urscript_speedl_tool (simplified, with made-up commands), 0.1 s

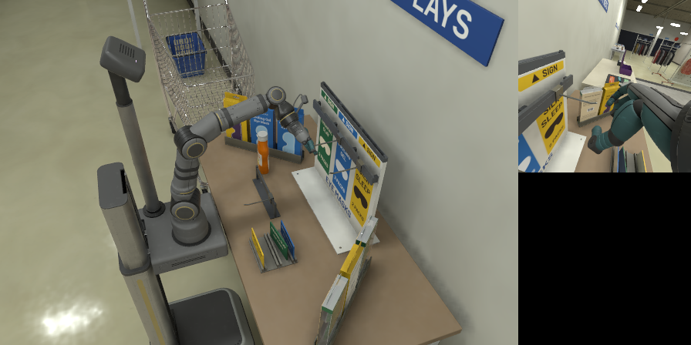R 162 942 1128, 56 83 1, 14 -9 -99, 28, tips 13 11 91, 13 68 92, 5 37 62. Base. Camera 1344, -2 68 73, 100 3 0

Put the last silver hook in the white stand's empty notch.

speedl(in_tool([-0.149, -0.113, 0.079, -0.07, -0.29, -0.04]), a=5)
rq_move(167)
set_thumb([0.000, 0.000, 0.000])
set_index([0.002, 0.017, 0.014])
set_middle([0.000, 0.000, 0.000])
set_base([0.000, 0.000, 0.00])
